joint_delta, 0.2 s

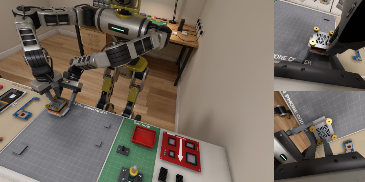R joints 94 33 -102 90 -87 80 -28, 482 -139 66, 0 0 -100, 100 -8 0, 25. L joints 90 -18 -121 83 -136 83 -56, 469 -115 23, 78 9 -61, 11 -99 0, 66. Torso joints 379. Base. Camera 747 325 571, -69 -18 -70, -37 92 13

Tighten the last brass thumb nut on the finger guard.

R493502510501494505216500 L500500500500500500500484 B500500500
